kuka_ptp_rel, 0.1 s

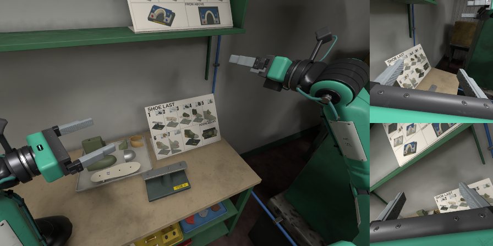R joints 36 56 4 136 -121 63 49, 538 -303 566, 91 40 -7, 34 -86 -39, 110. L joints 25 8 5 141 -114 86 -16, 476 115 444, 54 -84 -11, -84 -53 -11, 110. Torso joints 722. Base. Head -14 37. Camera 138 -23 707, 77 -20 -61, -25 -97 0

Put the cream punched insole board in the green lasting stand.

R: PTP_REL {A1 0.06, A2 -0.02, A3 -0.07, A4 -0.01, A5 -0.04, A6 0.01, A7 0.01}
SET_base({forward 2.3, left -0.3, turn_left -0.63})
